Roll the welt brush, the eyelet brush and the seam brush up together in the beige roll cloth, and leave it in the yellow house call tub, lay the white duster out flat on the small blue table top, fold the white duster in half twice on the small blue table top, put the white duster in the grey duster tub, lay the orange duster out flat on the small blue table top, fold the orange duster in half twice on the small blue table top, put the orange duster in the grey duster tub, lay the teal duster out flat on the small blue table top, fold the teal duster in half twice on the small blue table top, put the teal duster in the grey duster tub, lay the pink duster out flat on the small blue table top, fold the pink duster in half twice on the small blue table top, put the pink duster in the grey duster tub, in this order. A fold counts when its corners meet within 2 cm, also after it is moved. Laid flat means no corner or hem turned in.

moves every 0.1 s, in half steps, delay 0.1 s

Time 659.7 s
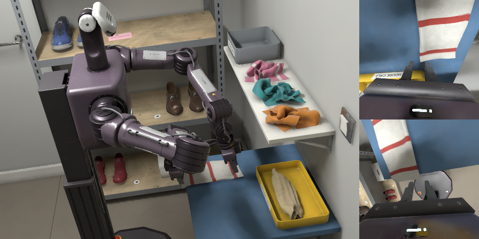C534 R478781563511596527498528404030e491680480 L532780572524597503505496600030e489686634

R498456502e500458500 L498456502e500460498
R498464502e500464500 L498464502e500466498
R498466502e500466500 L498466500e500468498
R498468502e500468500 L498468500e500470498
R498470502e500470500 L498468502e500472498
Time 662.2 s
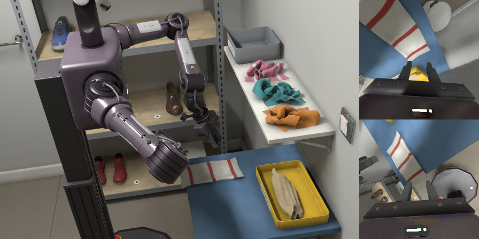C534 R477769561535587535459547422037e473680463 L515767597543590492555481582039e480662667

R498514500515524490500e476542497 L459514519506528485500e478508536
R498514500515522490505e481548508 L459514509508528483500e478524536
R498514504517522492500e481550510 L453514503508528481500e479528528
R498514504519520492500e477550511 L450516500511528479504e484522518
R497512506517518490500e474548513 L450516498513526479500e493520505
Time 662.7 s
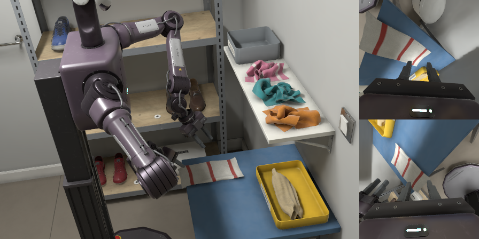C534 R477773560548579538447561440042e466693464 L504771600554583485570466562039e475667675

R497512506517518492503e472546513 L452514496513524479505e505516489
R495510505515514494500e475536509 L458512497510520483500e511514479
R497508506511510493500e477528507 L466510496508516485500e492538501
R499506506511510495500e479524508 L470508494506514487500e465570522
R495508505511510495500 L470510498508512487500e451588524
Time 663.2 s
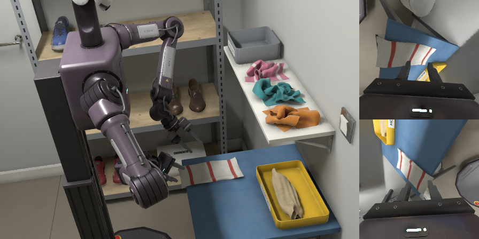C534 R476777561558570541445571457045e459702467 L492775599563576483574449544044e472677676

R493508507511510495500 L468510498510514483500e453594509
R495510507513510495503 L466512498510516481500e459588491
R497512508515510494500e480528514 L464516496511516479503e460586479
R495516507515512492500e466532514 L460518495513518475500e453588472
R493518507517512490500e460536515 L456520495513518471500e436586478
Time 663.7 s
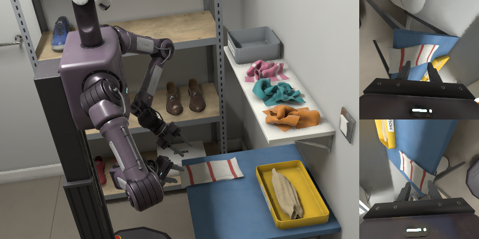C534 R476780564566562543445578471045e454710470 L483779599571567480570434528044e460702674

R495520509518512488504e458534517 L456520495514516469505e408580495
R495522509516512488500e455534521 L460524495514514469500e391570505
R493524511516510486500e455534525 L466528498514512469500e395554502
R493530509514508484500e452534529 L472532499512510467500e407546489
R493534507512506481503e450534532 L478536497510508467503e416542476
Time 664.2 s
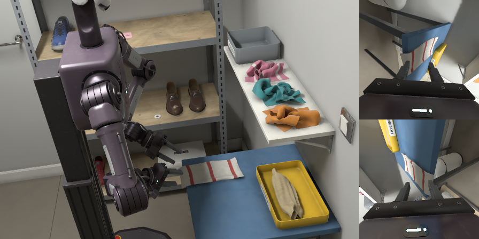C534 R474786566577546544453588490049e441719477 L472786598585548477551414509049e433719672

R493540505511504475500e443536542 L485542494506506466500e420542462
R491548507507502471500e435540557 L491548491504502466500e418542444
R489548505504500468500e434536567 L493548491504500470500e422540430
R489544505500498470500e439530571 L493544493503498474500e433532424
R492530501498500480500e457520555 L492530497502498482500e455520440
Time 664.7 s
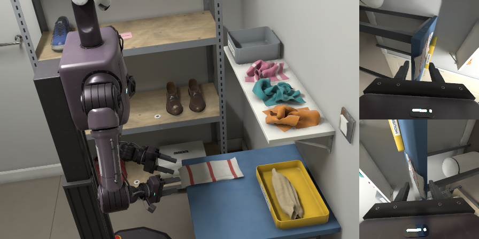C534 R473798568587521545477597498052e424729493 L470798596595521476522403503052e412730656

R496514500499500494503e483508524 L496514500e481508474
hold
L502500500
R500500500500500500500
hold
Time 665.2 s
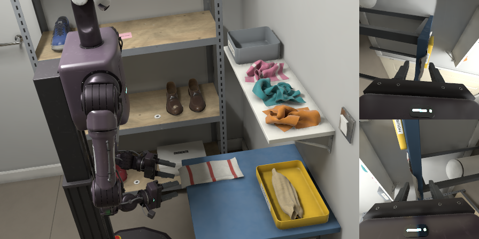C534 R472801568588517545482598497055e422730496 L469801595596516477517401502052e409731652

R498498500
hold
hold
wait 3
L500500498
hold
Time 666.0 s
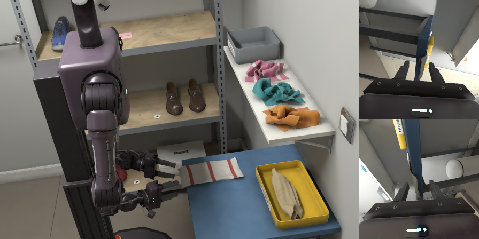C534 R472801568588517545483598498055e422730496 L469801595596516477517401502052e410731652

hold
R500500500500500500497 L500498500
R510498503 L508498499
R521498507e502500498 L520498500e503498508
R531498510e500498498 L530496502e501496512
R533496510500500500496e502498498 L532496500500500502495e501496512
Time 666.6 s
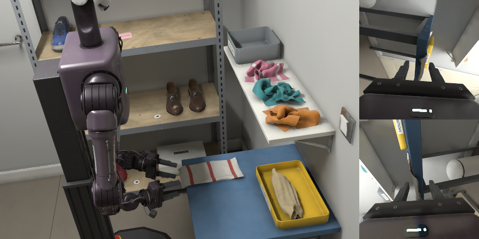C534 R475801569588517545483598498052e422730496 L472801595596516477517401502052e410731653

R525496507e504500498 L524496501e499496508
R514498504500500500493 L512496499502500500488e495498505
R504496500 Le494498503
R498494500500500500494 L496496500500500500486
R496494500 L494494501e489498507
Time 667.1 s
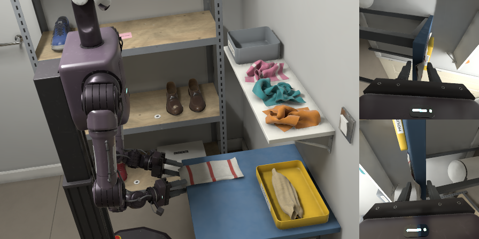C534 R480800570588517545483598498035e423730495 L477800595596517477518402502035e409730655

R496494500500500500494 L494492499500500500494e485496506
R496494500 L496492500e487496505
R498494500500500500494 L498494500500500500494e489498505
R498494500 L496496500e490498503
R498494500500500498494 L498494500500500498494e490498503
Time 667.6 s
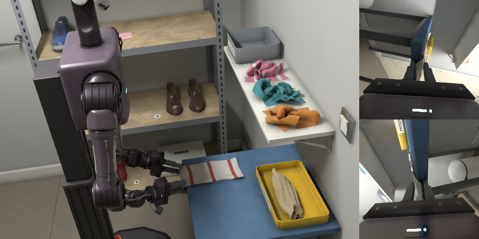C534 R480799570588517545482598498023e424730494 L476798595596517477518402502022e406729656

R498496500 Le490498503
R498496500 L498496500
hold
hold
R500500500500500500494 L500500500500500500495
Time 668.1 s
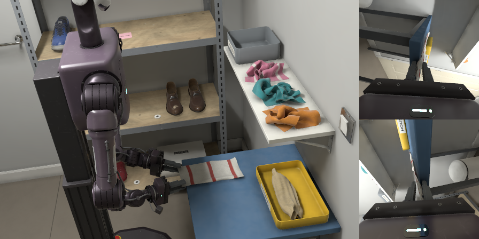C534 R480798570588516545483599498017e424730493 L476798595596516477517402502016e404729656

R500498500 L500498500
R500498500500500500497 L498498500500500500496
R498498500 L498498500
R500498500500500500495 L498498500500500500495
hold
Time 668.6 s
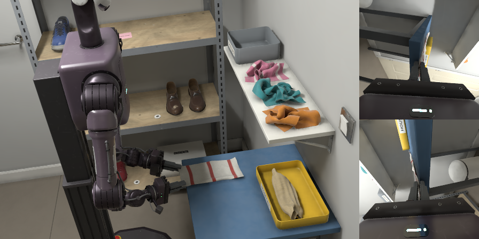C534 R480798570588516545483599498003e424730493 L476797595596517477517402502003e404729657

hold
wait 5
R506492501499500508500 L506492503499500508500
R512484501498500516500 L512484503498500516500
R520472502499500522500 L518476502495500524500
R528464503499500528500 L522470505496500530500
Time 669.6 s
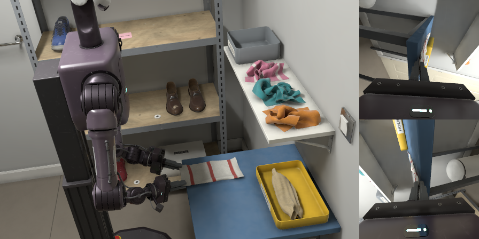C534 R480796570586525545474596496003e427726486 L478795595594524477526403503003e406726665

R534462504496500532500 L526468505496502534500
R526466503496500534500 L526468503496502534500
R528468503496500532500 L528468503496500530500
R530470504496500530500 L530470504496500530500
R532472504496498530500 L532474504496500530500
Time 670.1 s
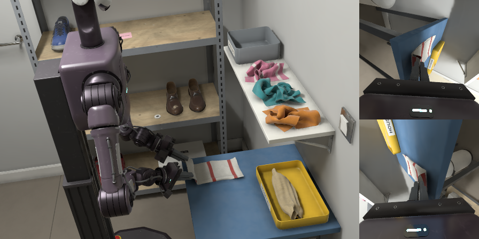C534 R489787572575551543446584494002e436718474 L485787596583550475553416506003e412717679

R536476504496498530500 L534476504496500530500
R539480507496500530500 L538480504494500530500
R539486507496500530500 L540486505496502530500
R542490505496500530500 L542490503496502530500
R544492505496500530500e540488503 L544492505496500530500
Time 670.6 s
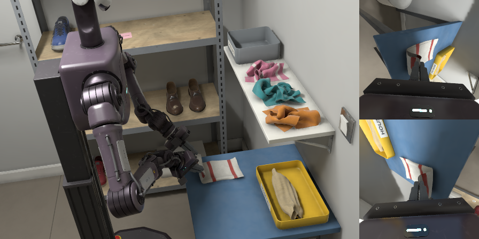C534 R500782573557571541425566491002e445713470 L496781598565571473575434509003e420711685

R546494505496498530500 L544496505496500530500
R546498505496498530500 L546498505496502530500
R544502503496500530500 L546502505496502530500
R544506505497500528500 L542504505497500528500
R544510505497498528500 L540510505497500528500
